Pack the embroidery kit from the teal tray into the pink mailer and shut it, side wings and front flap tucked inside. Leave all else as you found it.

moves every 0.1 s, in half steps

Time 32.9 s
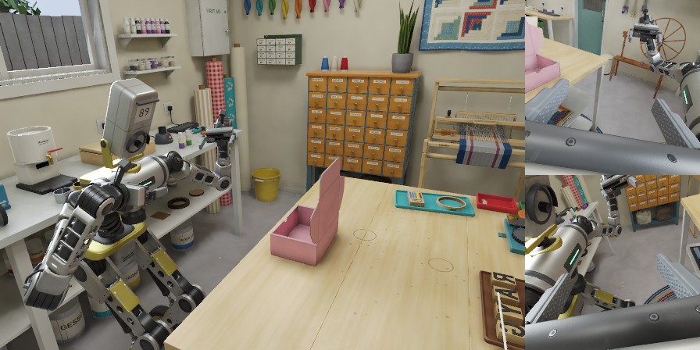C521 R412597484519526595597507478110e360642427 L450596579493516401401507508110e443658643

hold
R500496500 L500496500
R500488500e500488500 L500488500e500488500
R500478500e499478501 L500478500e499478499
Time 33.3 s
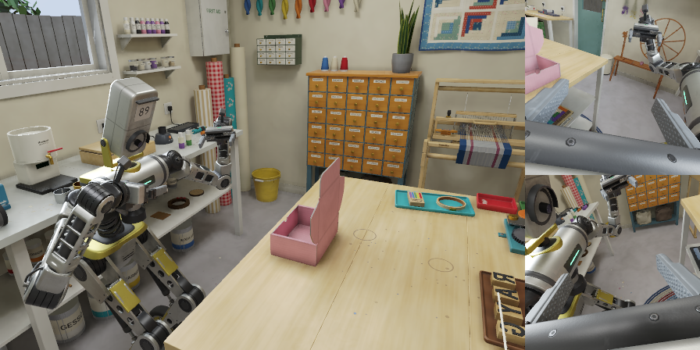C521 R412595484519526595597507478110e360640427 L450593579493516401401507508110e443656644

R500470500e497468500 L500470500e499470499
R500460500e500462500 L500460500e501460501
R500450500e506454500 L500450500e504450504
R500450500e506452500 L500450500e503448506
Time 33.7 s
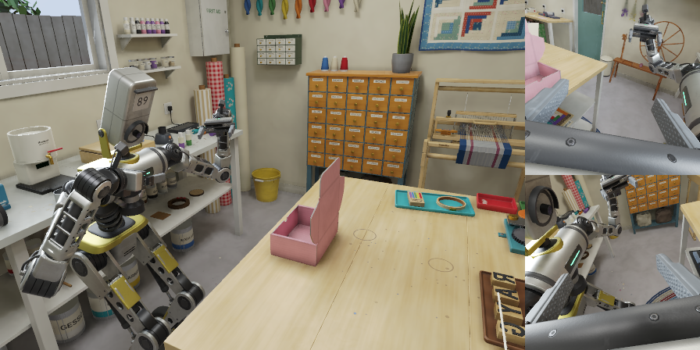C521 R412585484519526595597507478110e361632427 L450584579493516401401507508110e444647644

R500456500e501458499 L500456500e500456503
R500460500e500460500 L500460500e500460500
R500460500e500460500 L500460500e501462499
R500462500e500462500 L500464500e500464497
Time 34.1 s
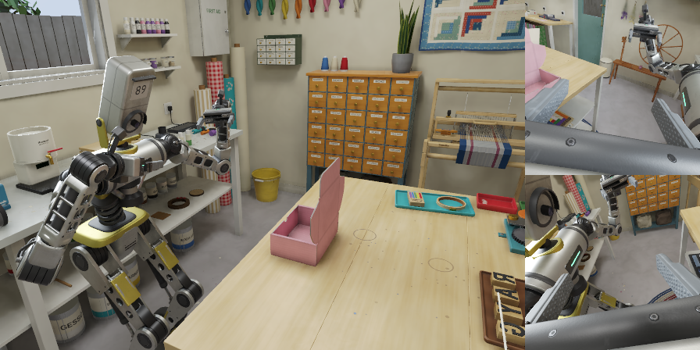C521 R412576484519526595597507478110e361622427 L450574579493516401401507508110e444637644

R500462500e500462500 L500462500e499462499
R500460500e500460500 L500460500e500460500
R500462500e499462499 L500462500e500462500
R500464500e497464500 L500464500e499464499
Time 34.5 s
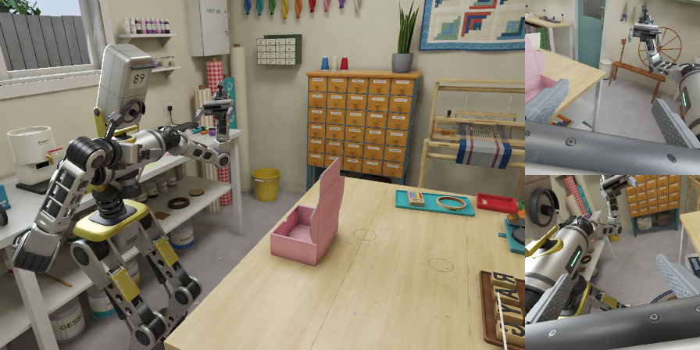C521 R412567484519526595597507478110e361613427 L450566579493516401401507508110e444629644

R500460500e500460500 L500460500e500460500
R500462500e500462500 L500462500e499462499
R500460500e500460500 L500460500e500460500
R500460500e500460500 L500460500e500460500
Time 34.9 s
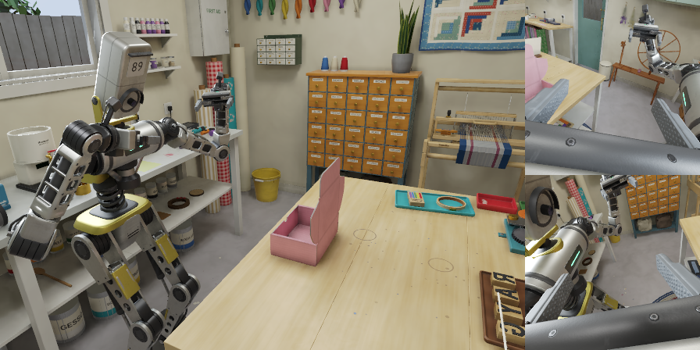C521 R412558484519526595597507478110e361605427 L450557579493516401401507508110e444620644

R500460500e500460500 L500460500e500462500
R500462500e499462501 L500462500e499462499
R500462500e497460500 L500462500e499462499
R500466500e494464500 L500466500e498466496
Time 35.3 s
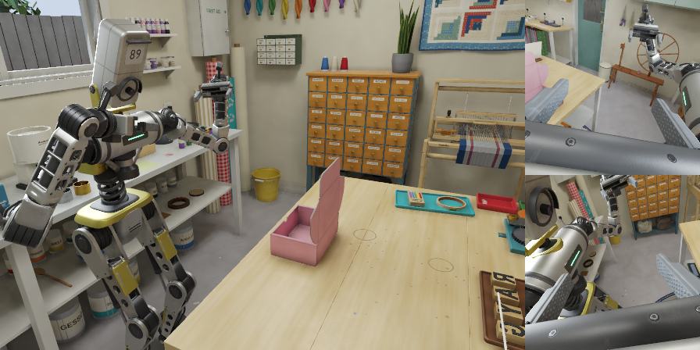C521 R412550484519526595597507478110e361596427 L450548579493516401401507508110e444611644

R500474500e493470502 L500474500e497476494
R500486500e496484502 L500486500e497486497
hold
hold
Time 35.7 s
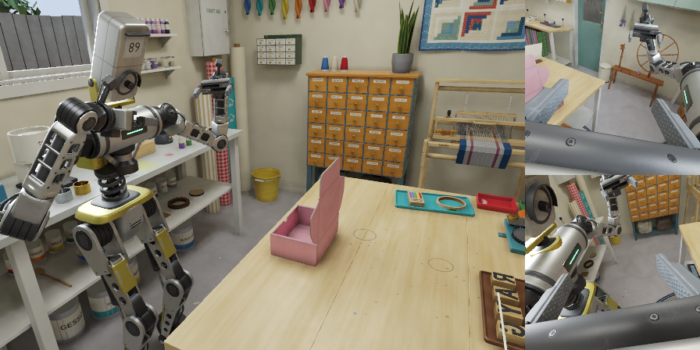C521 R412547484520526595597507478110e360592428 L450546579493516402401507508110e443608643

hold
hold
B500500501
B501500507
B502500517
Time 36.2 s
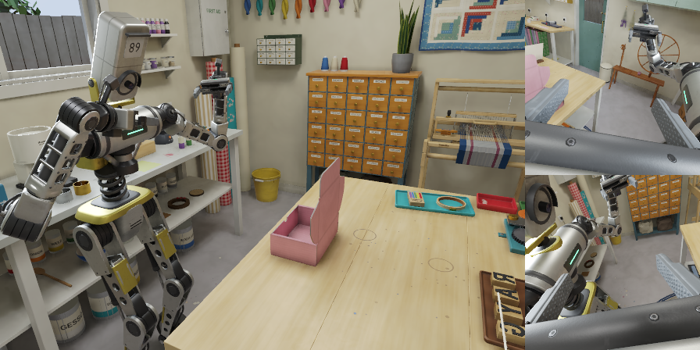C521 R413547484519526595597507479110e361592427 L450546580494516401401507507110e443608644

B504500527
B505500536
B506500545
R501498501 B507500553
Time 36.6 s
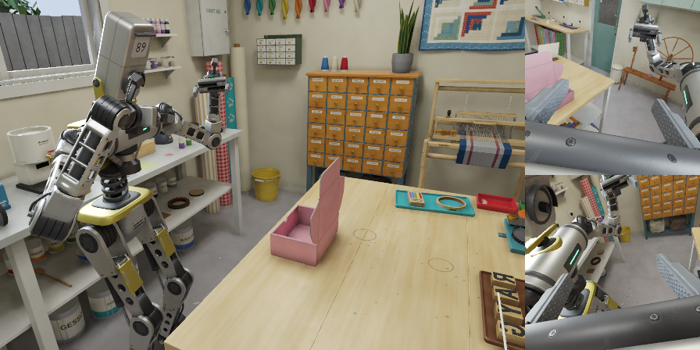C521 R423547490506526596599507492110e377592427 L448546590507516401400507494110e434608651

L500500503 B509501560
R501500501 B509501566
B510501571
B510501574
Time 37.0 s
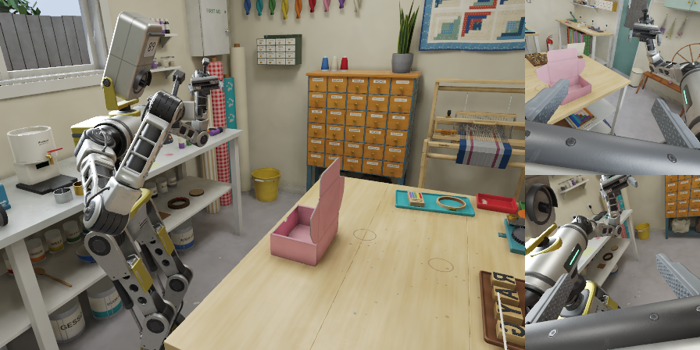C521 R440547503486526596599507513110e406592431 L442546606527516405404507474110e417608662

B510501576
B510500578
B511500578
B511501577
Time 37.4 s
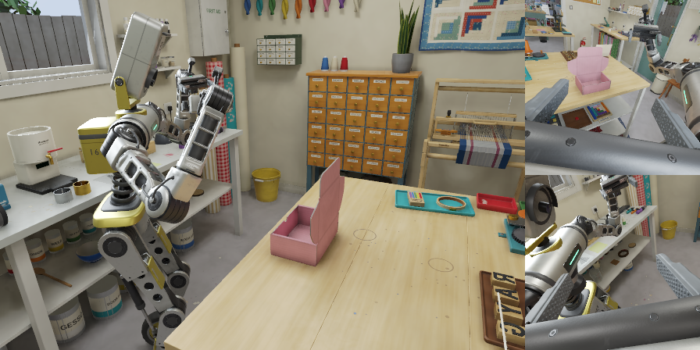C521 R454547522463526589593507536110e438592444 L432546622549516414413507451110e394608671

B510501574
B509501570
L499498499 B509500565
B508500559
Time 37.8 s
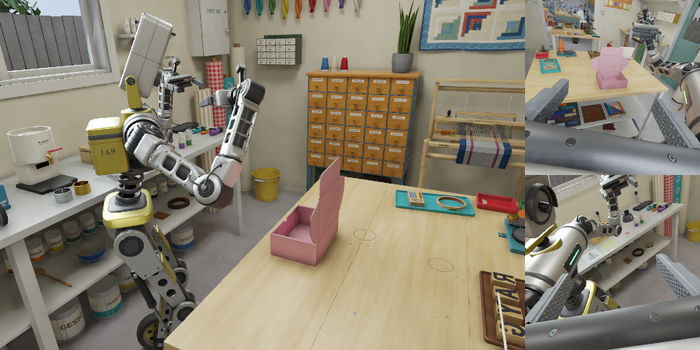C521 R462547538447526581584507553110e465592462 L421546633565516425424507436110e371608673

B507500552
B506501544
B505500535
B504500526
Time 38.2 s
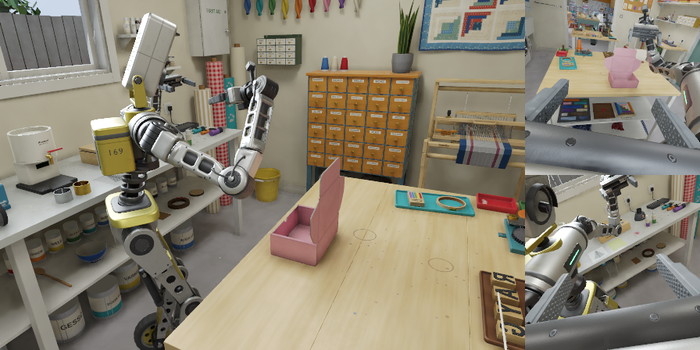C521 R466547553436526572576507565110e479592476 L412546640575516436434507425110e357608673

R500500497 L501500499 B503500517
R500500497 L501500499 B502500508
B508500507
B521500516
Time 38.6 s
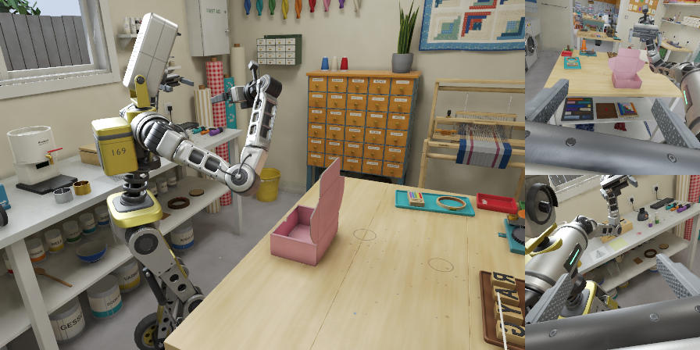C521 R468547556433526570573507568110e484592480 L411545641577516438437507423110e354608673

B536501528
B547502536
B552502539
R500500503 B549501538
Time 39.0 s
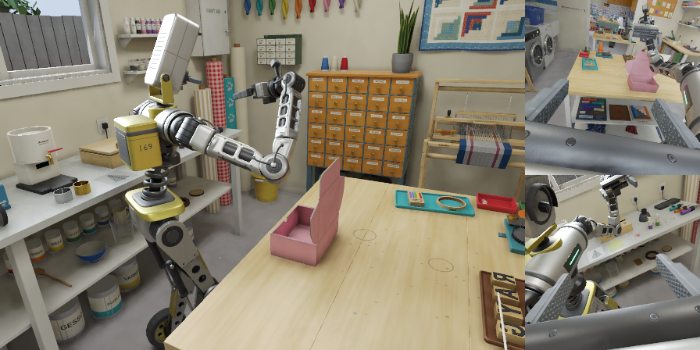C521 R485547578426526562565507575110e507592502 L419546656583516447446507416110e359608680

B540501532
R497498497 B527501521
hold
R497498494 B502500496
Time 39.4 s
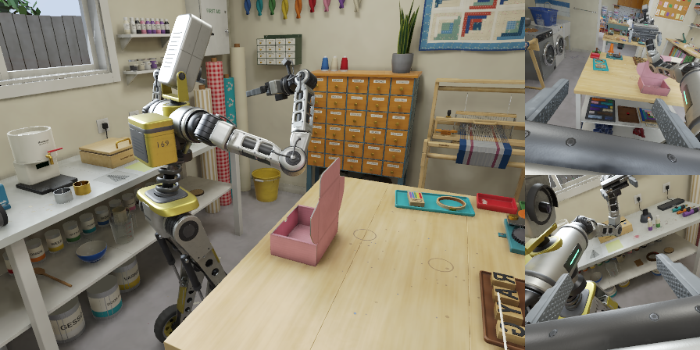C521 R492547589423526558561507579110e521592517 L422546663586516451450507414110e361608684

B503500485
B509500476
L507502504 B515500467
B519499458
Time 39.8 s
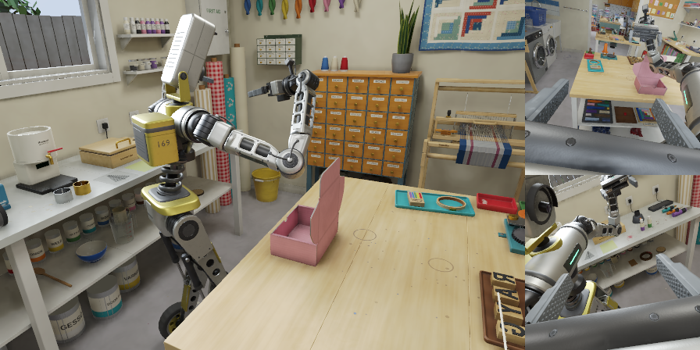C521 R496547584428526564568507573110e519592512 L433546664582516444443507418110e371608690

R501500499 B522499450
B525499443
B528498437
B530498431
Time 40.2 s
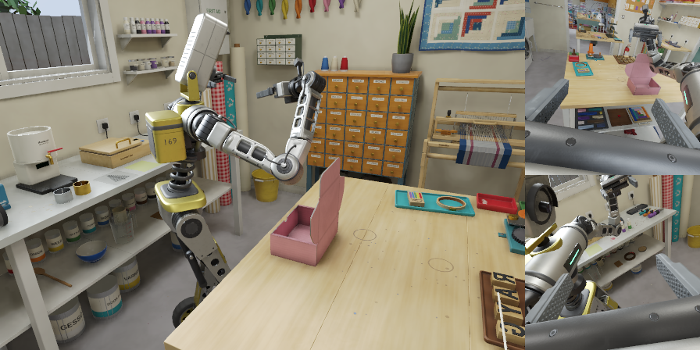C521 R507547574441526576580507559110e516592499 L459546665570516430429507430110e401608700

R500502497 B531498427
B533498424
B534497422
B534497421
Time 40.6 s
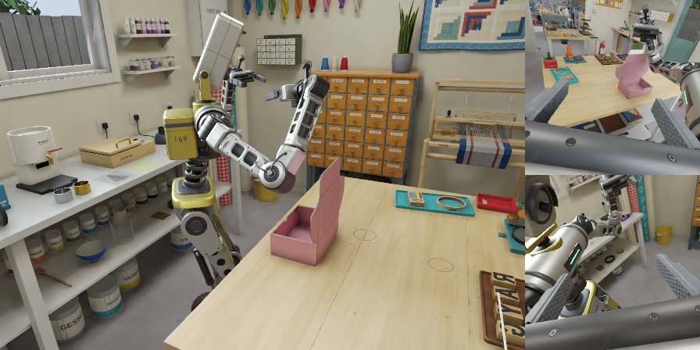C521 R516547558461526588592507539110e508592484 L492546658551516416414507449110e443607706

R501500499 B533498422
B532498424
B531498427
B529498432
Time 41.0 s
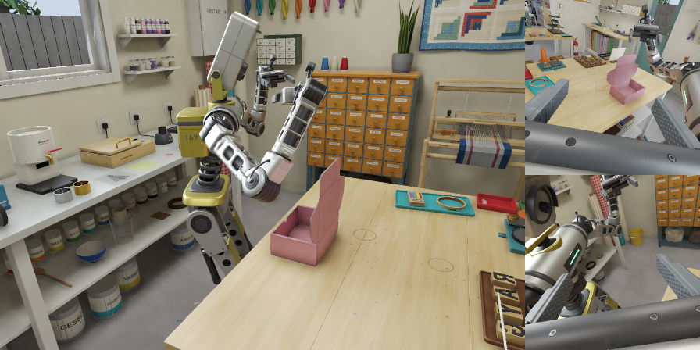C521 R522547541483526595598507516110e496592470 L521546644530516406405507470110e486607702

B527498437
B525498443
B522499450
B518500458
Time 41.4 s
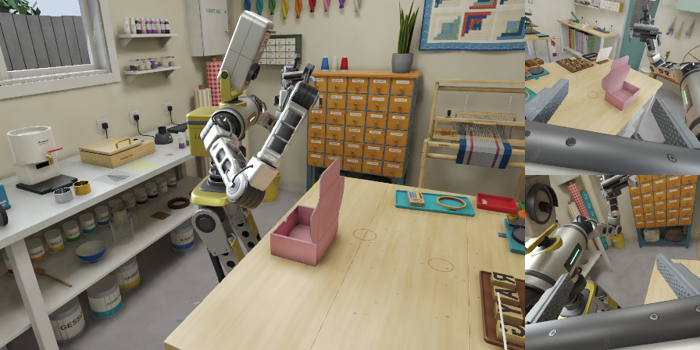C521 R524547528499526597600507499110e486592462 L541546629514516402401507487110e517607692

B514500467
B510500476
B506500485
R500500503 L499500501
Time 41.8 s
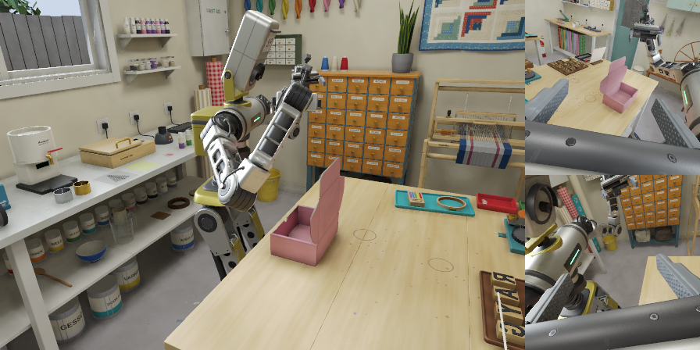C521 R523547523505526596599507493110e480592460 L547546623508516402400507493110e530608686

L497500503 B500500495
B499500487
B500500477
R500500497 B500500469
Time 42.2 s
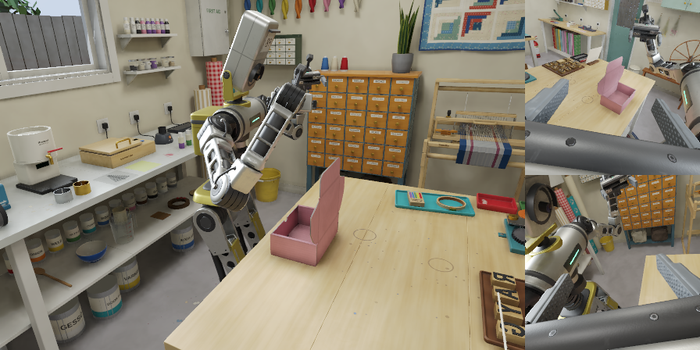C521 R520547520510526596599507488110e475592459 L548546619503516401400507498110e534608683

L501500499 B500500461
B500500453
B500500446
B499500440
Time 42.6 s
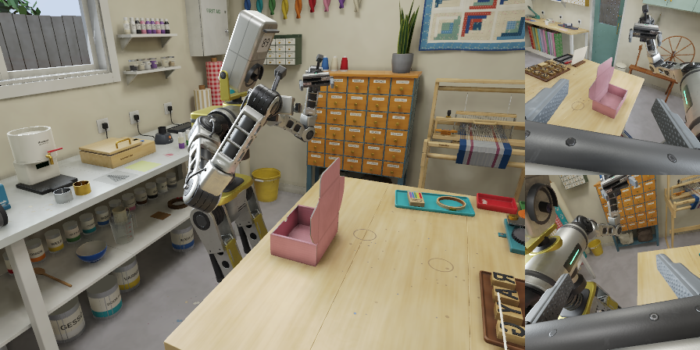C521 R510547512524526593596507473110e457592459 L553546606488516402401507513110e547608672

B499500435
R497500500 L499500499 B500500430
B500500426
L501500499 B499500424
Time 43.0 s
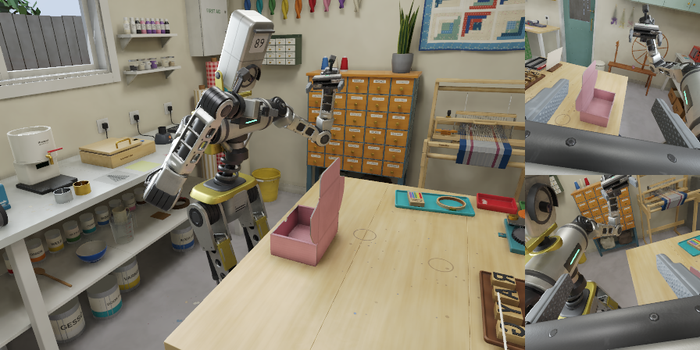C521 R492547504544526586588507452110e430592463 L555546585466516407407507535110e564608653

B499500422
B499500421
B500500420
B500500421
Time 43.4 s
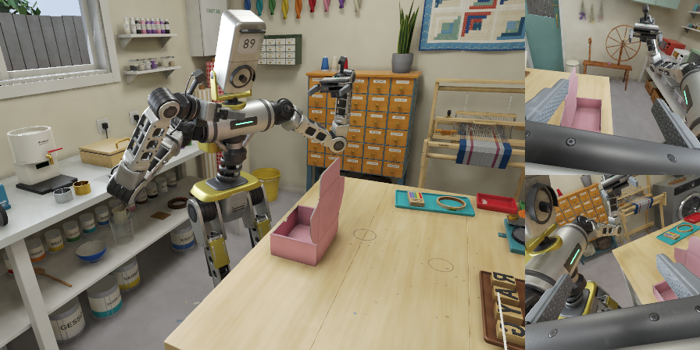C521 R471547500564526572573507432110e401592475 L552546563445516418418507557110e577608626

B499500424
B499500427
B500500431
B500500436
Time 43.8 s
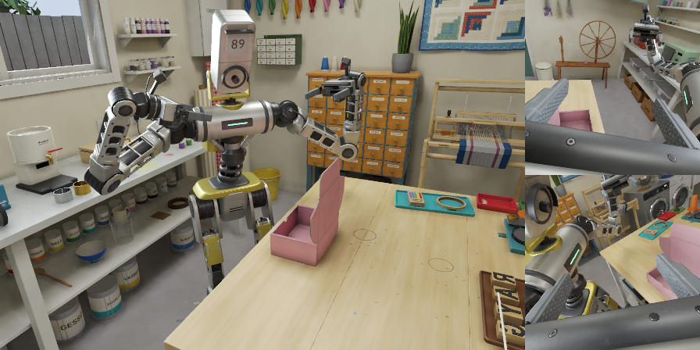C521 R452547501579526556556507418110e378592493 L545546544428516433433507574110e583608600

B499500441
B499500448
B500500455
B500500463
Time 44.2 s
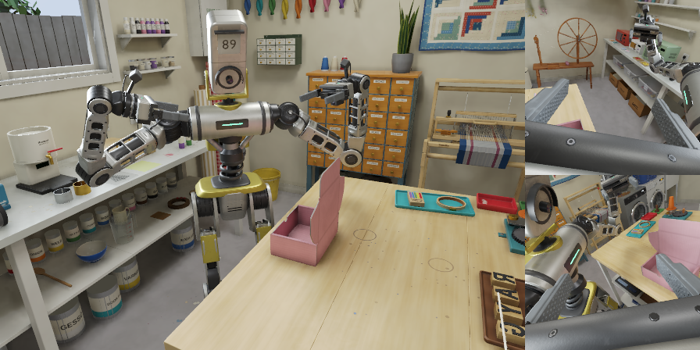C521 R439547504586526543543507410110e363592508 L537546533418516445445507583110e584608580

R501500499 B500500470
L500500503 B500500479
B500500488
R503500500 L501500501
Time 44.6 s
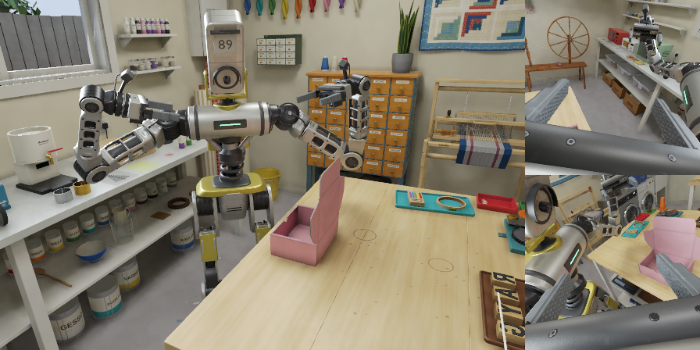C521 R434547505589526538538507408110e358592515 L534546529415516449450507586110e583608571

R503500500
hold
hold
L525512488503494500489
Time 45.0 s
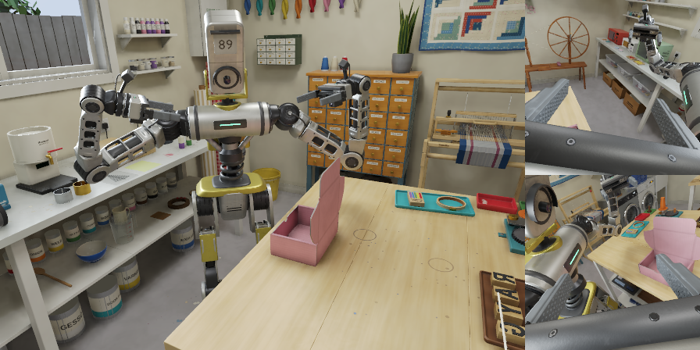C521 R435547505589526539538507408110e359592515 L535546529416516449449507586106e583608571

L551524474504486501473
L572534466507482501500
L583540460508478500491
L589548462510476498500
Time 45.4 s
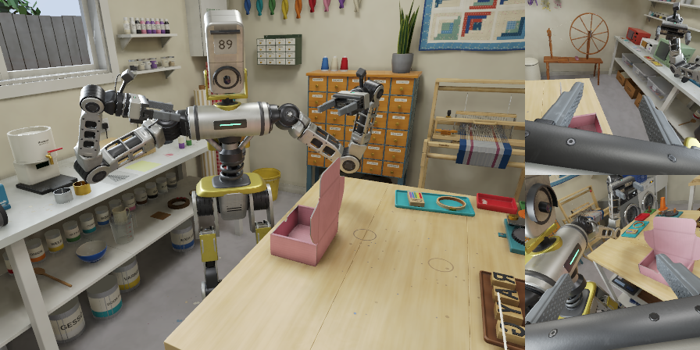C521 R435547505589526538538507408110e359592515 L552554521424519438437502577074e581611574

L589552468510476498500
L588558475511478497500e497508535
L589562484512478492500e502502548
L587566491514478491500e504496552
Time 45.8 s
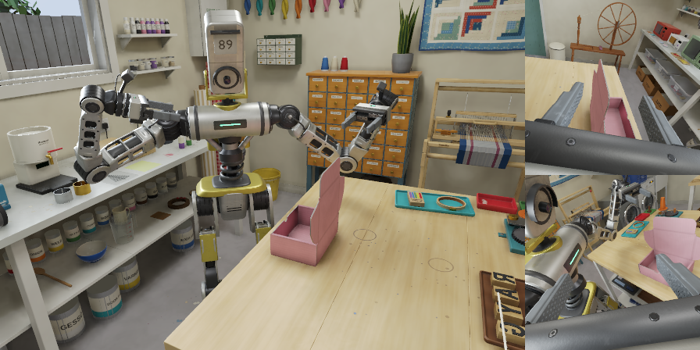C521 R435547505589526538538507408110e359592515 L571567516436527428425498566074e580614581

L585568497517480491497e502494551
L582570505517482491497e504490552
L581572512518482489500e502488551
L580572519519484488500e500490541
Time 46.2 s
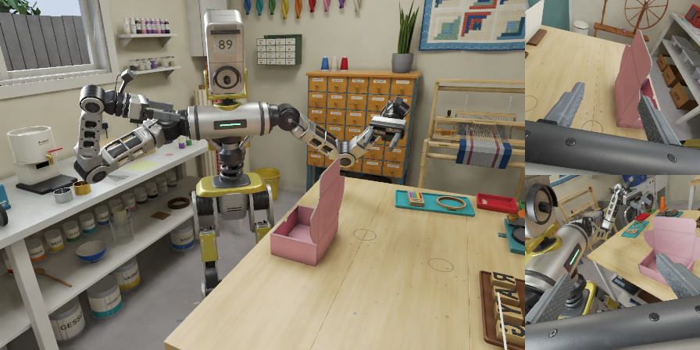C521 R435547505589526538538507408110e359592515 L588581517448539424417496555071e581612593

L578572528519486488500e502484545
L574574535521486489500e500486544
L571572541522486488500e500482541
L569568550524488486500e500478541
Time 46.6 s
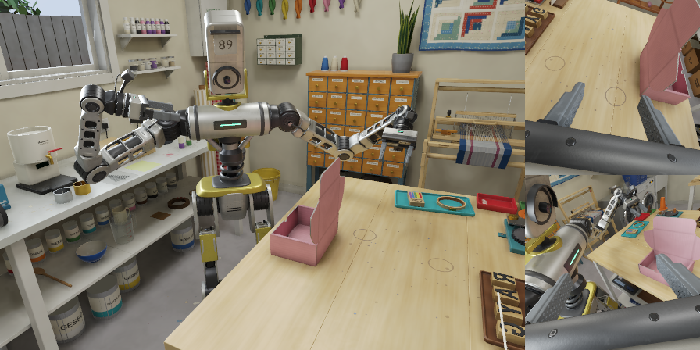C521 R435547505589526538538507408110e359592515 L607599526461557428411496545071e581609602

L566568555524490486500e500478535
L563566561525492488500e500472538
L559562568525492488500e503472535
L557558574526494489500e501476528
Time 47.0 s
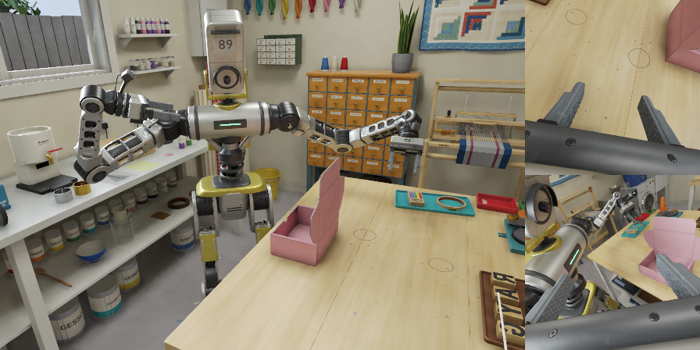C521 R435547505589526538538507408110e359592515 L621614540472573438408497538071e581603610

L554554580526496489500e503470530
L553552581526496489500e503470527
L556552578526494489500
L562556563524492489500
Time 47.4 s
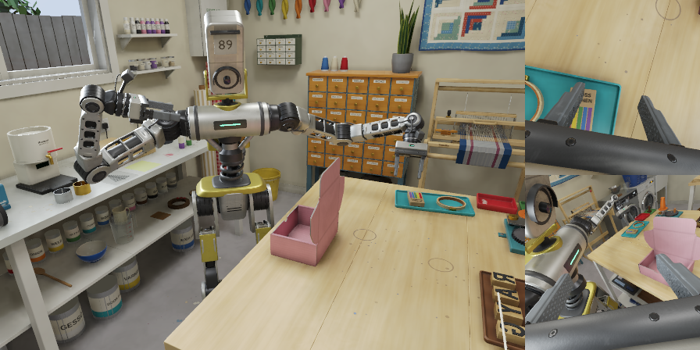C521 R435547505589526538538507408110e359592515 L631624556479584451406497535071e582597615

L568560547521490489500
L559552530517490491500
L546538518510492493500
L526520507504496496500
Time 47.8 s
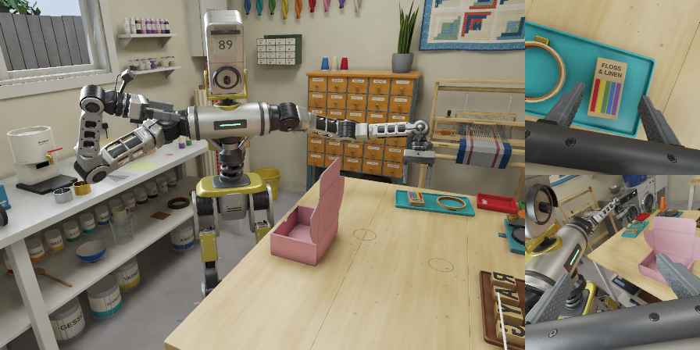C521 R435547505589526538538507408110e359592515 L644635563487591460404499529071e585593612

hold
hold
hold
L501522501501498499500
